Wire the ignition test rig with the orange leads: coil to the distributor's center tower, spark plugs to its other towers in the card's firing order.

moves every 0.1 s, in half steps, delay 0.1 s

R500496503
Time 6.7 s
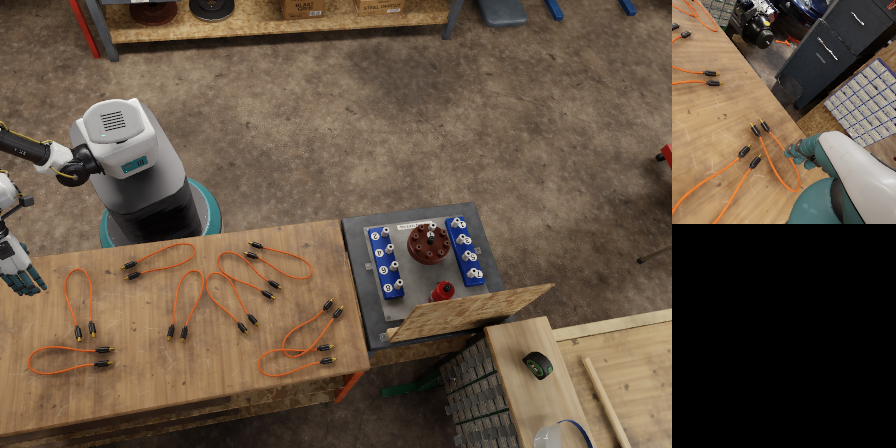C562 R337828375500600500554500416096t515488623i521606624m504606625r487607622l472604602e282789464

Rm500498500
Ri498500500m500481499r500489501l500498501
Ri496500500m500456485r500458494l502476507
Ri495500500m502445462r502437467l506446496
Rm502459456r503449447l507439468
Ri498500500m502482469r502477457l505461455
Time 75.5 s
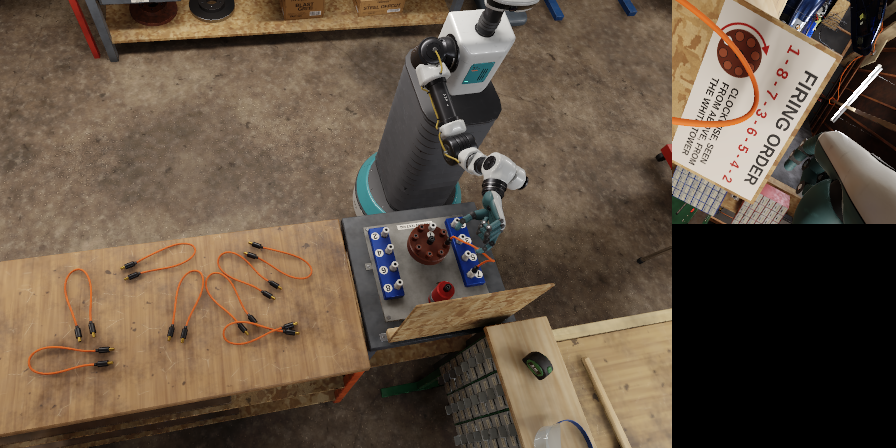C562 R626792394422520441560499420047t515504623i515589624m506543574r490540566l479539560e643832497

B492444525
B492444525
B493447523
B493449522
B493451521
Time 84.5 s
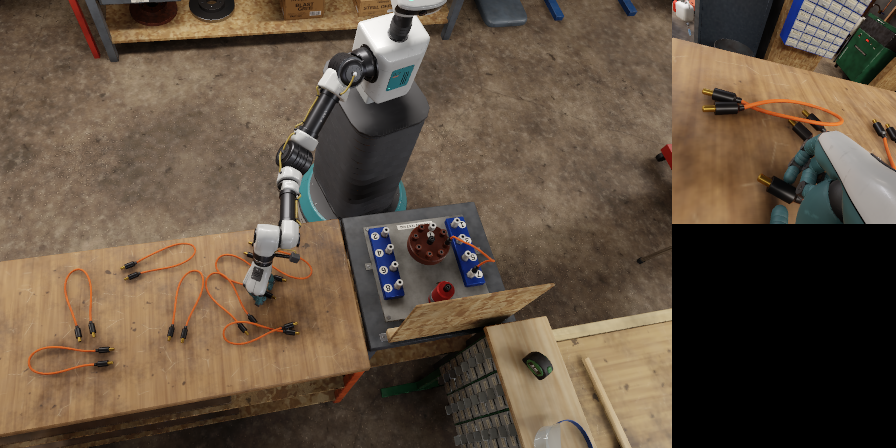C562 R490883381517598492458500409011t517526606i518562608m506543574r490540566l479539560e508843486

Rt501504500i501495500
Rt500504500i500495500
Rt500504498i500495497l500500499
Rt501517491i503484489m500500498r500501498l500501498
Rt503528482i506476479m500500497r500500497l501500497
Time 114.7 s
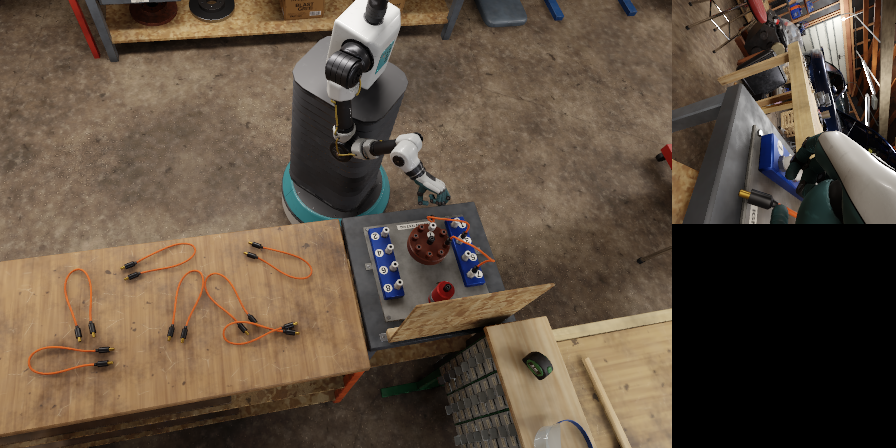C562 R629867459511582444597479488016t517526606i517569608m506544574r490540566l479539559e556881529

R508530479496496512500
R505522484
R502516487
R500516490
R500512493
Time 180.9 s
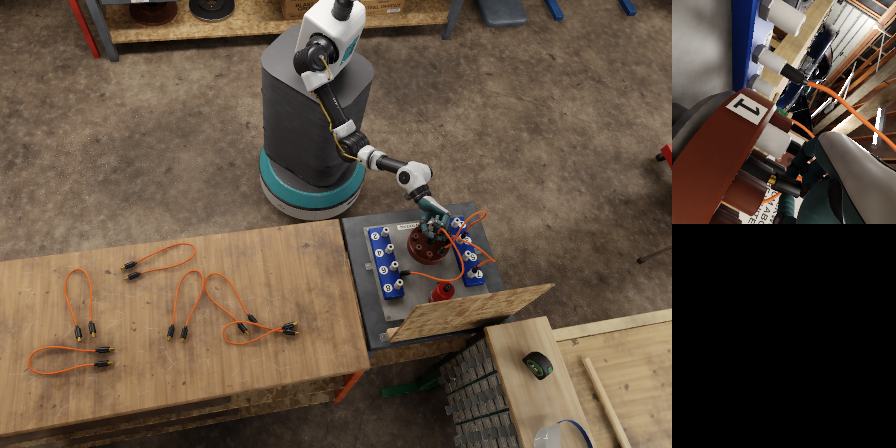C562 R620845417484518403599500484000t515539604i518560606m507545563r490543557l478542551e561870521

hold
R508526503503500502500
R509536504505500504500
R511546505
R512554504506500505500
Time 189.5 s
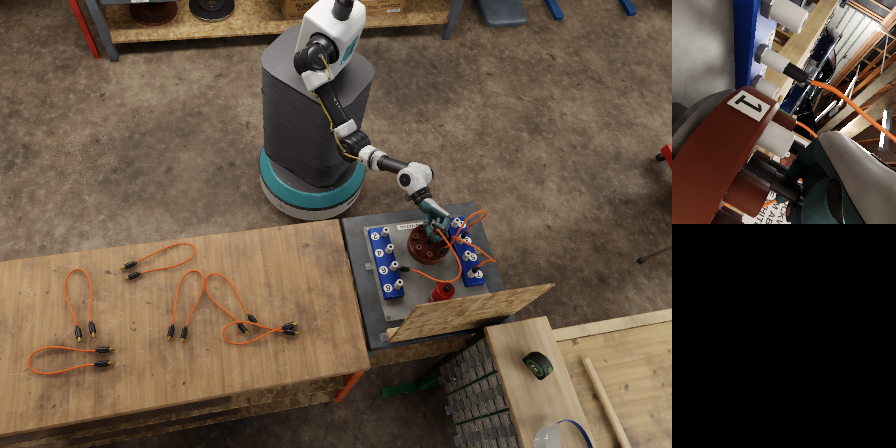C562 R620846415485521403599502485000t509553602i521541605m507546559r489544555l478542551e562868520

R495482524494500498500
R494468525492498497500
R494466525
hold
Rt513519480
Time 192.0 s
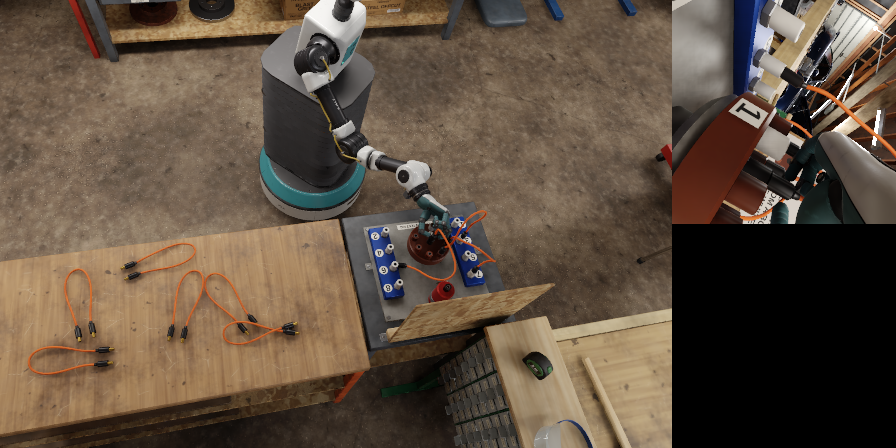C562 R620846418485517403599500484013t517528607i517567607m506545579r490540566l478539559e560872522

Rm500499497
Rt501505500i501496501m500499497
R499496504
R499496504501500498500i500495500
Ri500494500m500500499
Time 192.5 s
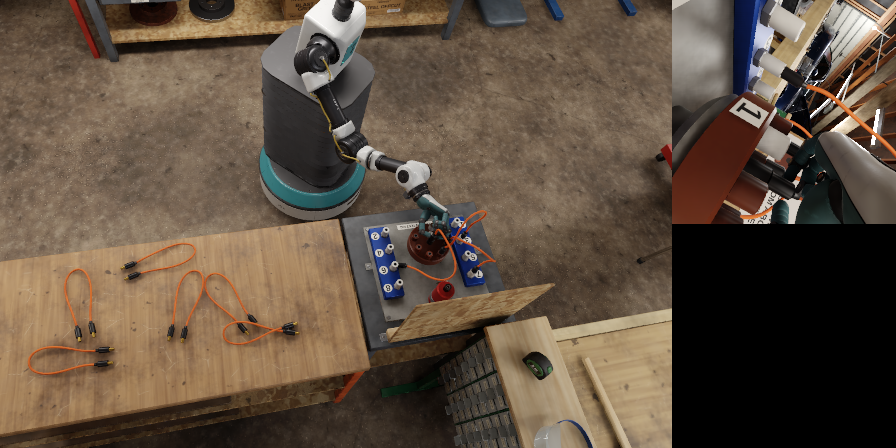C562 R620846418485517403599500484008t518531607i518564608m506543575r490540566l478539559e560872522

Ri500500499
Rt499498500i500499499
Rt501510494i503487493m500500498r500500499l500500499
Rt502522486i505477485m500500497r500500497l501500497
Rt505529479i507472477m500500497
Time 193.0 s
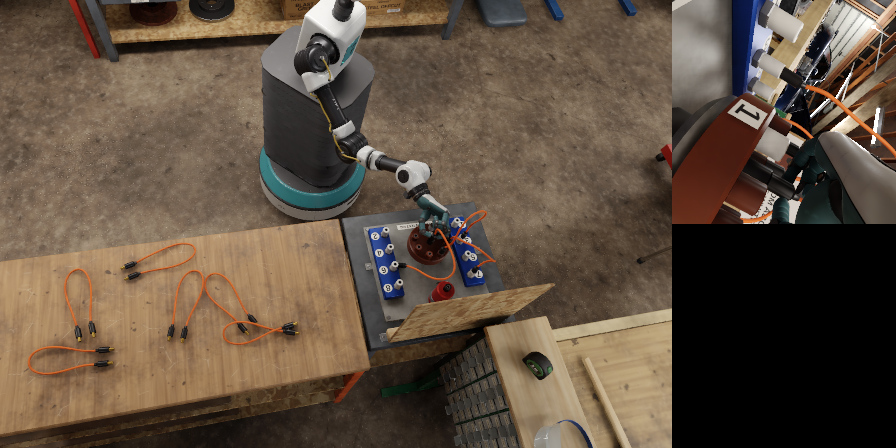C562 R620846418485518403599500484004t518533606i518561608m506543574r490540566l478539559e560872522

Ri506473478m500500497r500500497l501501497
Rt504529480i506472478m500500497r500500497l501501498
Rt503522486i505477485r500500498
Rt501507496i502490496m500500501r500500501l500499501
Rt500498500i500500499m500500502
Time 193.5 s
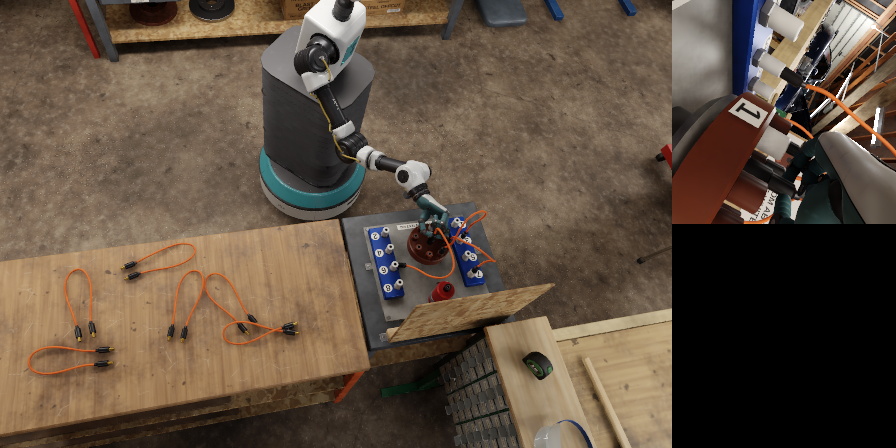C562 R619846418485518403599500484001t518536605i519560607m506543569r490540561l479540555e560872522

Rt500497500i499502499
Rt500497500
hold
Rt500499499
R500494500t500501499
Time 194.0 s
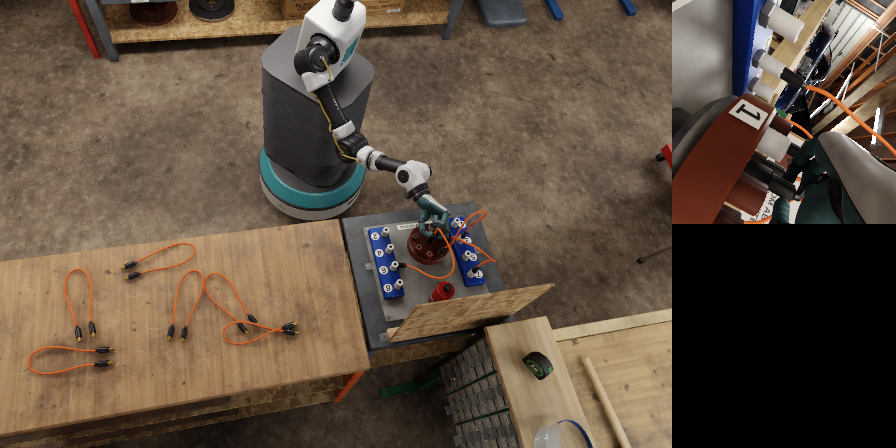C562 R620846418485518403599500484006t518532605i518563607m506543571r490540563l479539556e560872522

hold
R500496500
hold
hold
R500496503
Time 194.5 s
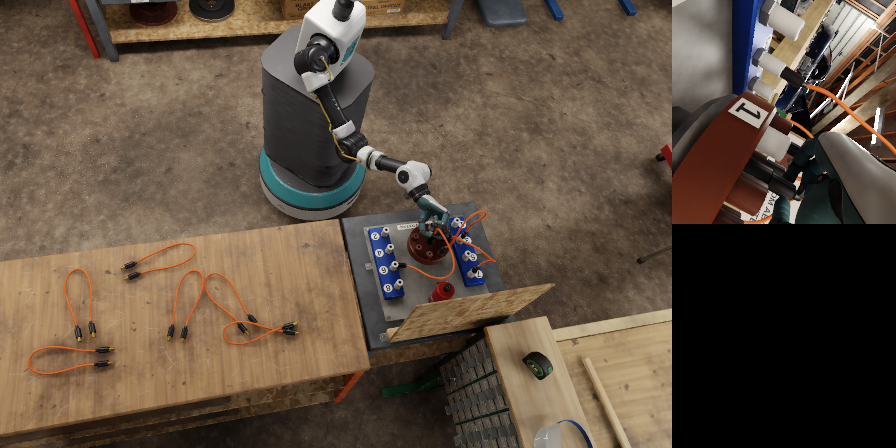C562 R620846418485518403599500484005t518532604i518562607m506543571r490540563l479539556e560872522

hold
hold
Rt499499502i500496501m500500504r500500503l500500503
Rt499498502
Rt500499502i500501501
Rt501513494i502491494m500500499r500500499
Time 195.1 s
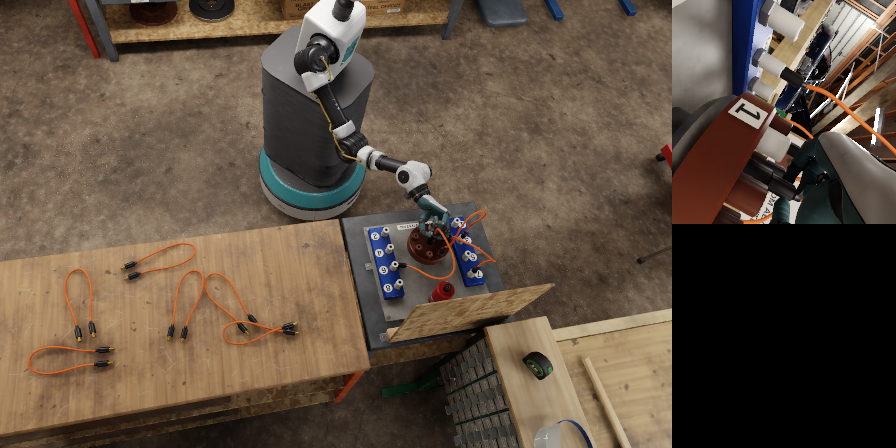C562 R620846418485518403599500484005t518531606i518561608m506543574r490540565l479539558e560872522

Rt503525485i504480485m500500497r500500497l500501498
Rt505531477i507474478l501500497
Rt505530479i506473479m500500497r500500497l501501497
Rm500500497r500500497l501501498
Rm500500497l500500498
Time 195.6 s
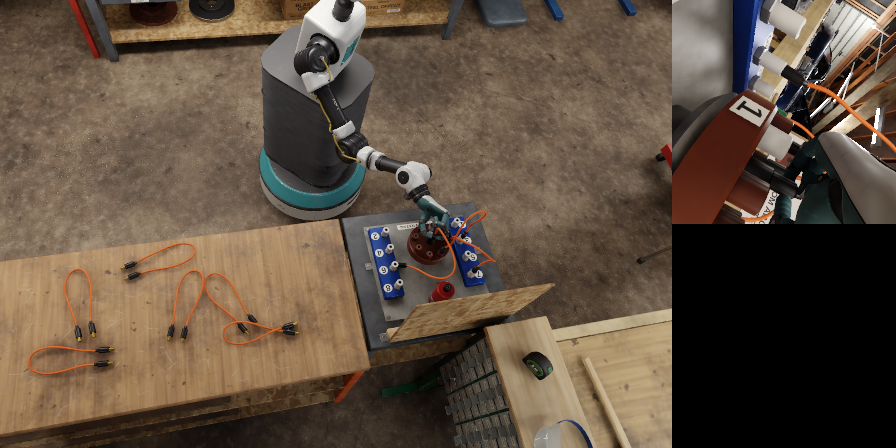C562 R620846417485518403599500484000t518536604i519559606m506544570r490540563l479539556e560872522

Rm500500497r500500497l500500498
Rt505528479m500500497l500500498
hold
Ri507472479m500500497r500501498l500501498
hold
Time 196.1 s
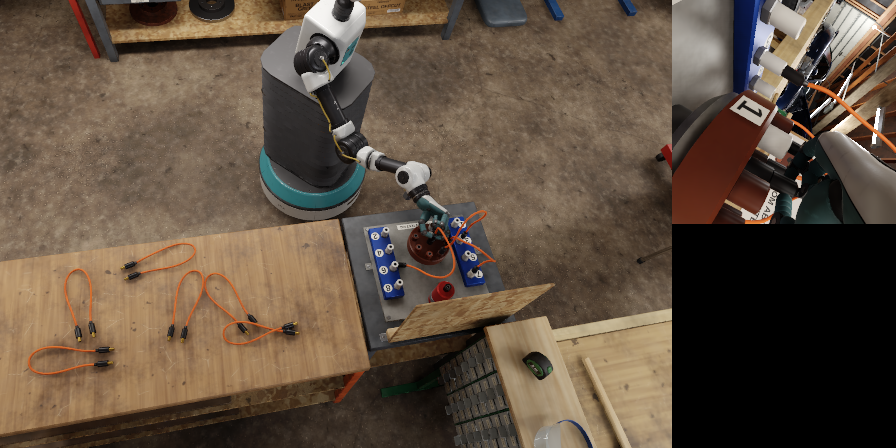C562 R619846417485518403599500484000t518537604i518560606m506544566r491540559l479540553e560872522

hold
Rm500501499r499501498l500501499
R501496506
R499496504
R499492504
R498484506498500499500
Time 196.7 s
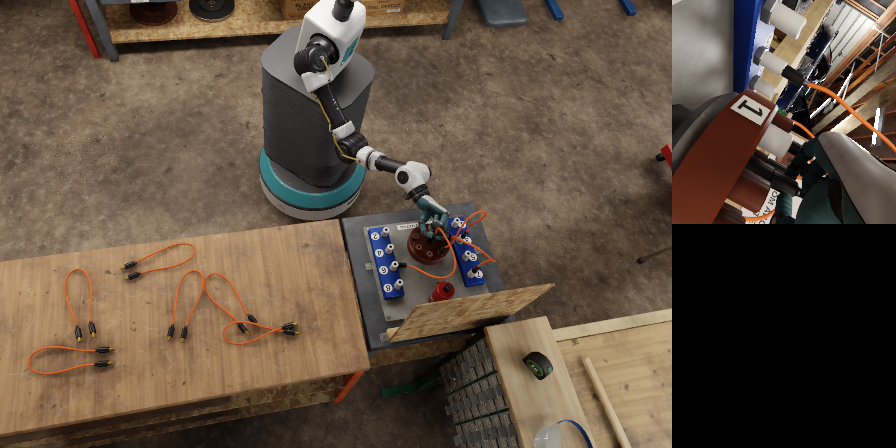C562 R619846417485518403599500484000t518538604i518560607m506545563r490542556l478542551e560872522

R497480508
hold
hold
hold
hold
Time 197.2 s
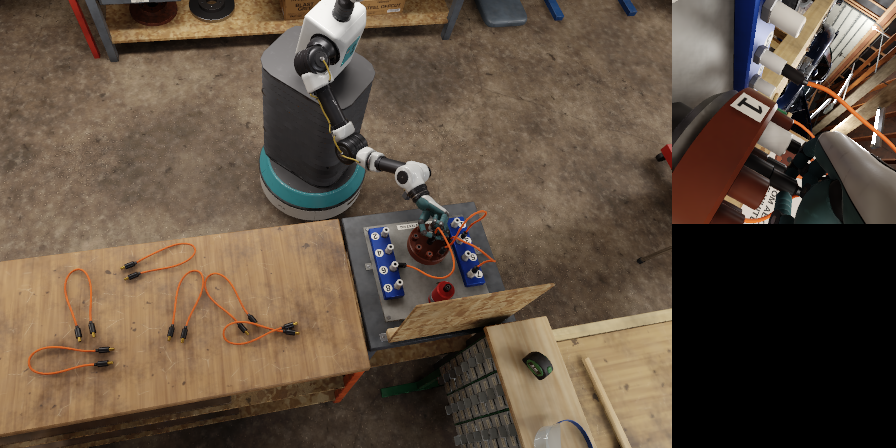C562 R619845417485517403599500485000t519538604i518560607m506545563r490542556l478542551e559872522

R501490506t503524483i507473480m500500501r500501500
R500496503500500500500t500512494i503485491m500499505r500500503l501498502
R503496502t499495503i500502499m500501507r500499508l501498506
R506496505t498488503i499508500m500499510r500499506l501498507
R506494512t498486503i498509500m500500506r500499504l500499505
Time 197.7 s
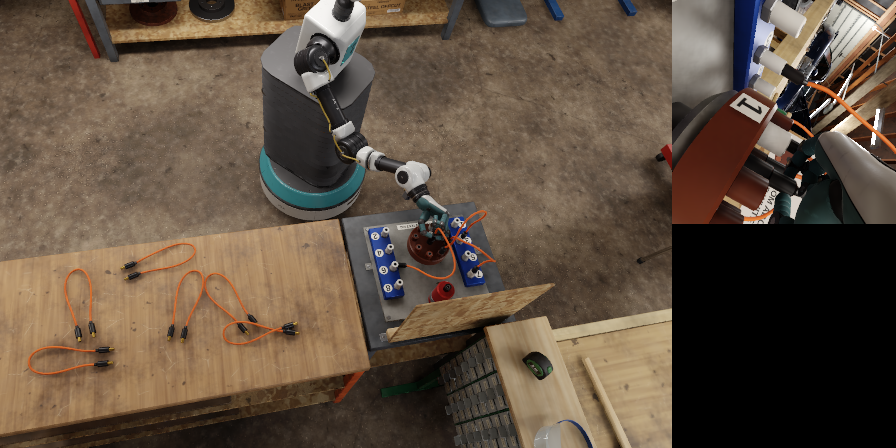C562 R619845417485517403599500485003t519535605i519562607m506544569r490541561l479540555e560872522

R506492522t498488501i498508500m500499505r500500503
R504488535t499496500i499502500l500500502
R505484544t500501499m500500501r500500502
R507478548
R505476544
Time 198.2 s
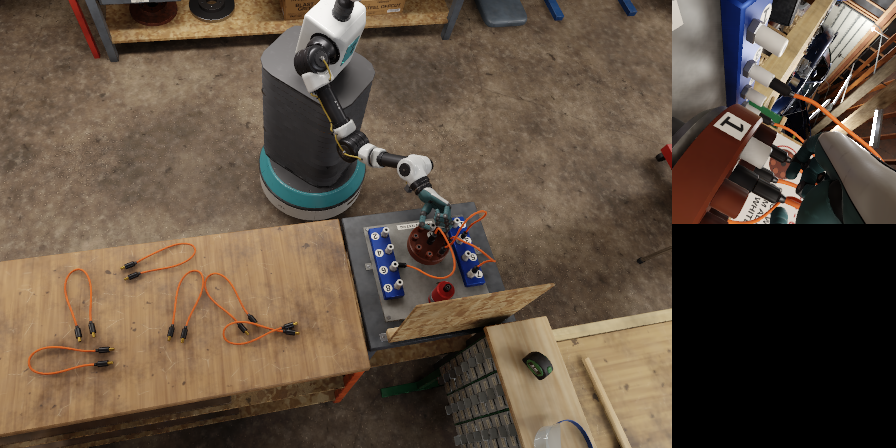C562 R621843425485517403599500485017t517524607i517569607m506543575r490541565l478539560e561874525

R502484528
hold
hold
R500496503
hold
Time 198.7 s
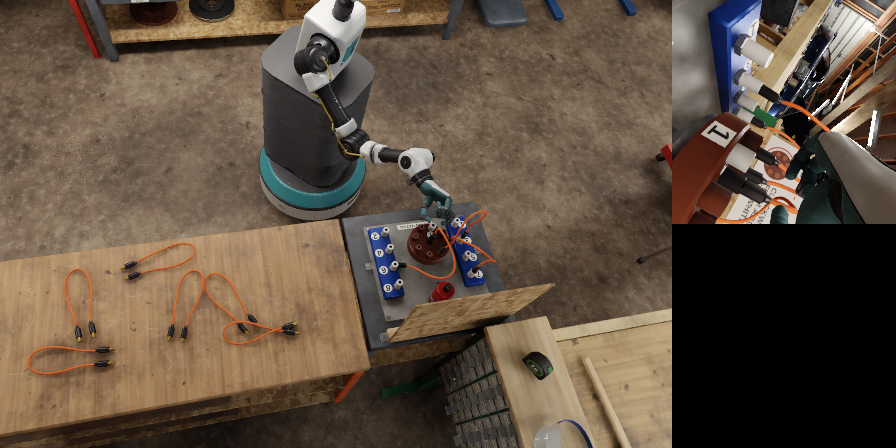C562 R622841429485517403599500484016t517525606i517569607m506543575r490541566l478539560e563875527

R492496511506496502500t500502499i500498499m500500499l500500499
R477498528516490505500t501509497i502491497m500500497r500500498l500500498
R462500542529482508500t501504499i501496499m500500499r500499500l500500499
R453502547536472512500t501511497i502490497m500500498r500500498l501500498
R451502546541466512500t500496502i499504502m500500502r500500502l501500501
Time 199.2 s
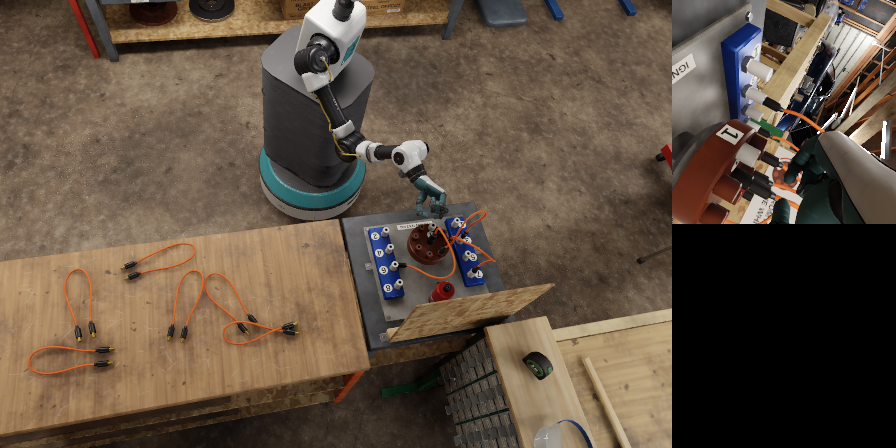C562 R616843436495533406600507497006t518532604i519562605m506543573r490540565l478539558e557876523

R453504540540466509500
R458504534537466507500r500500502
R461504526532466504500i499503501
R464504518530466500500
R468504514528466496500
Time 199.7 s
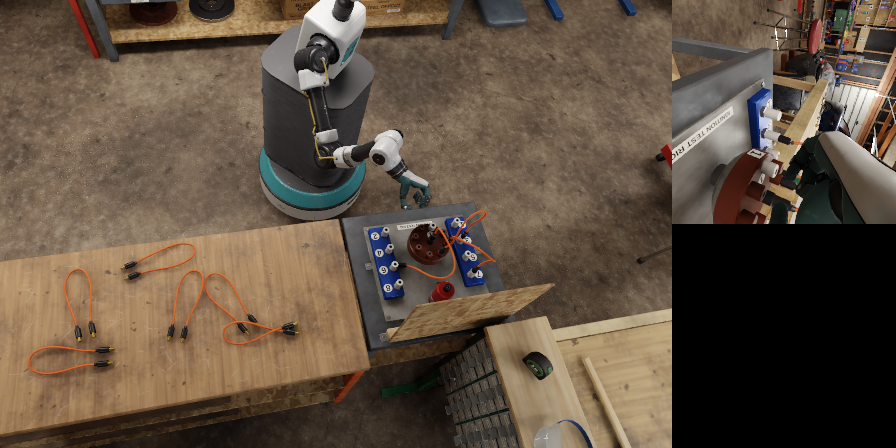C562 R607846444517558420596509527013t518527606i517567608m506543574r490540566l479539559e540872511

R469504509526466492500
R470506503524466488500
R471506499521468485500
R474506496519468481500
R474508491519466477500
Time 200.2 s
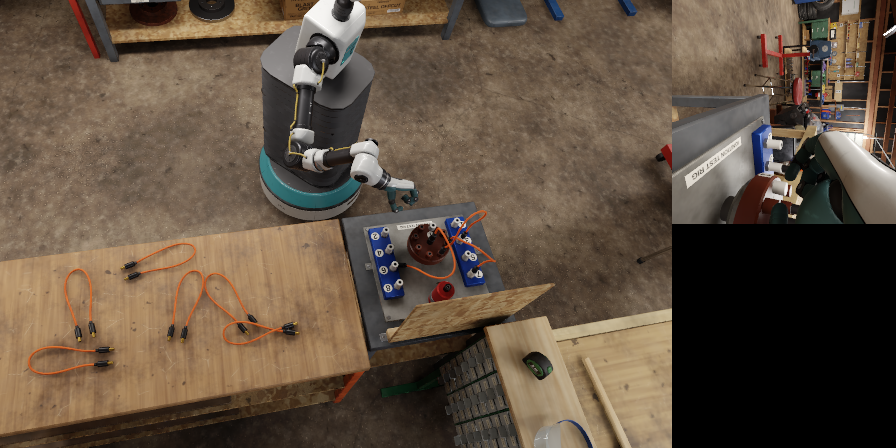C562 R601849446543569442584494555014t518527606i517568608m506543574r490540566l479539559e513860501

R475508484516466472500
R477510478512466467500
R477512473510466463500
R482510474507470463500
R488506476504476468500
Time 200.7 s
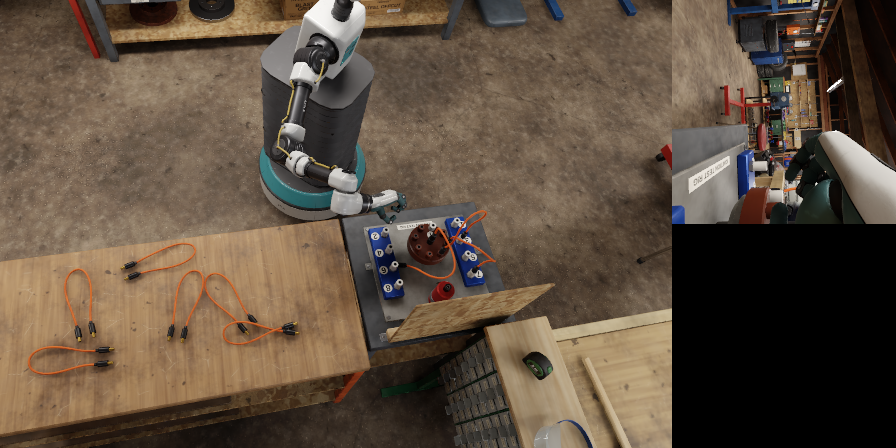C562 R596852441575558468558467574014t518527606i517568608m506543574r490540566l479539559e503852499

R496502485501484478500
hold
hold
hold
R498498503
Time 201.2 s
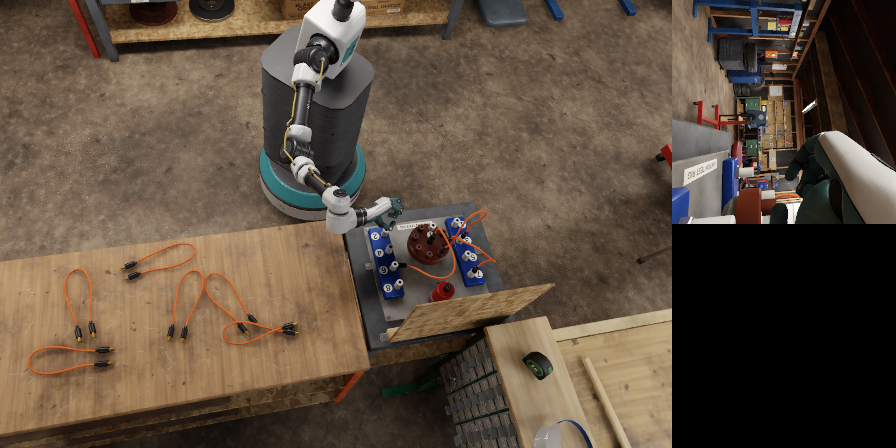C562 R595853438584548476546459579014t518527606i517568608m506543574r490540566l479539559e509851498

B501499500
R499498504498500499500 B506495500
B515486499
B525476499
B533468498
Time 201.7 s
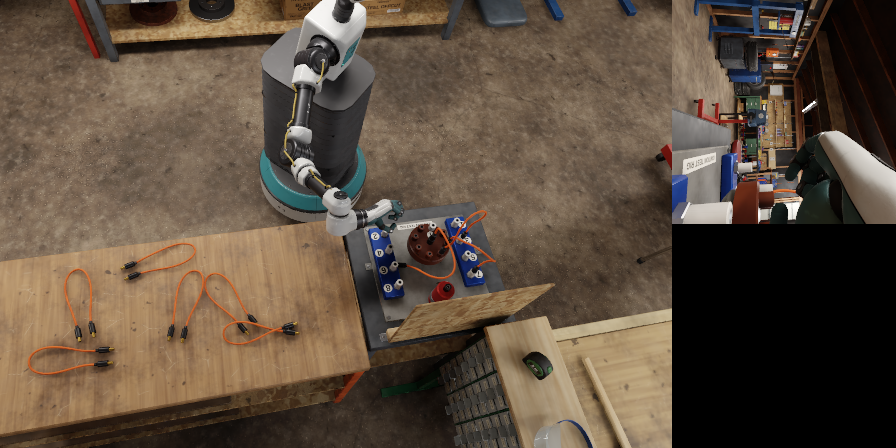C562 R596852434584547475546460579014t518527606i517568608m506543574r490540566l479539559e510851494

R502502494 B539463498
B541461498
B539463498
B534468498
B526475498
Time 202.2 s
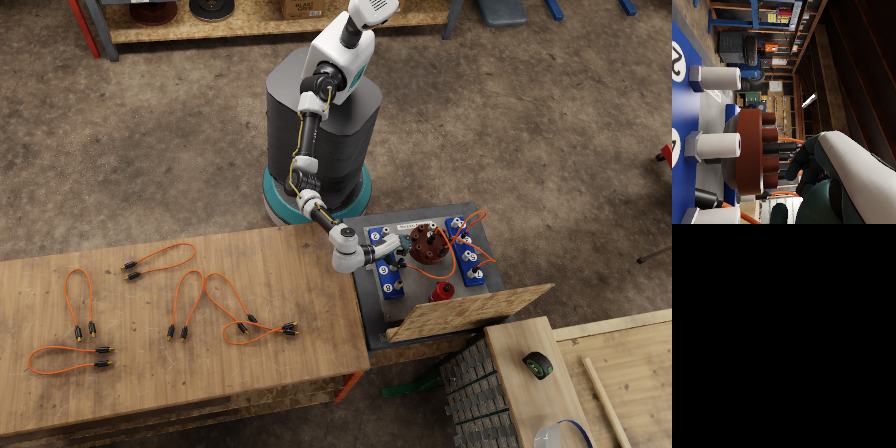C562 R601854404584548475547459578014t518527606i517568608m506543574r490540566l479539559e515851468

B517484499
hold
hold
hold
R499496502500500500500
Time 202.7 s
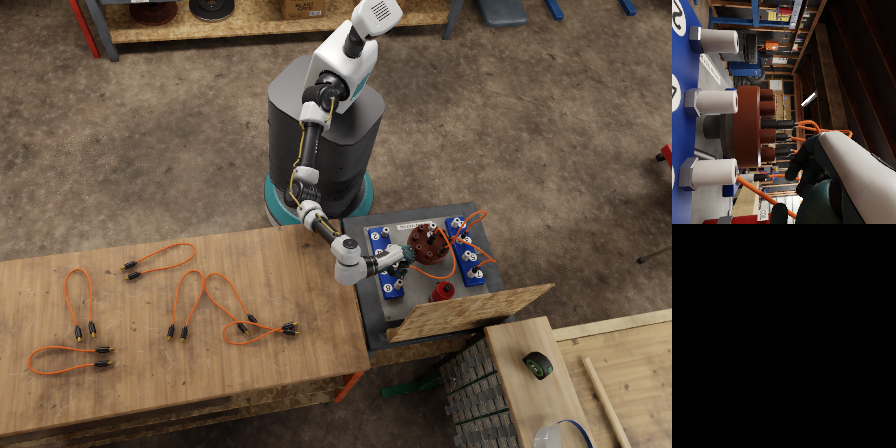C562 R602852397584548474547460579014t518527606i517568608m506543574r490540566l479539559e516851457

hold
R501502498
hold
R498494506
hold
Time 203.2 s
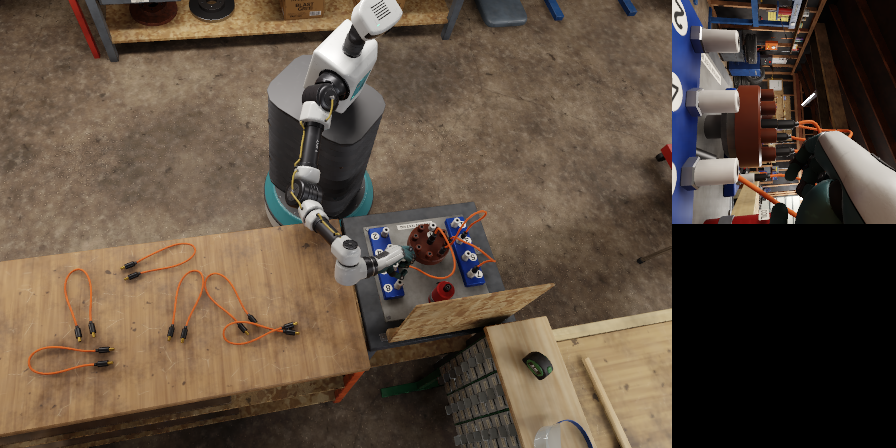C562 R602853396584548475547459578014t518527606i517568608m506543574r490540566l479539559e517851457

hold
R500498503
R509502504
R518504503
R528510503
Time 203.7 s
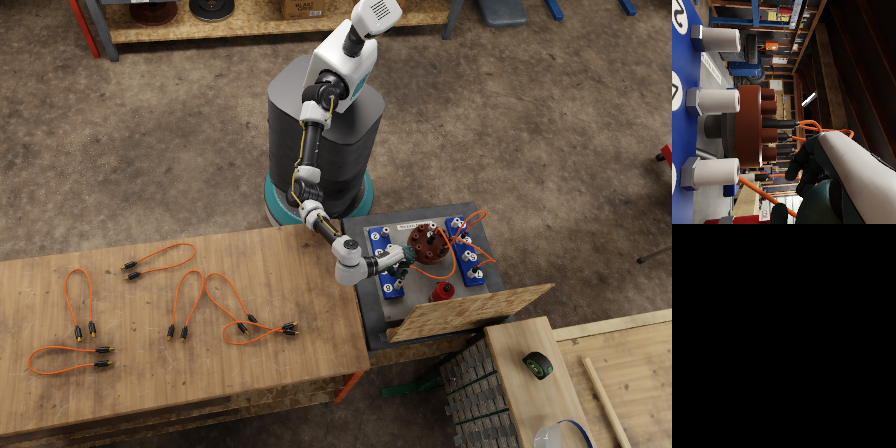C562 R604854396584548475547459579014t518527606i517568608m506543574r490540566l479539559e519852457

R532512501
R530512500
R524508498
R520508497
R518508499
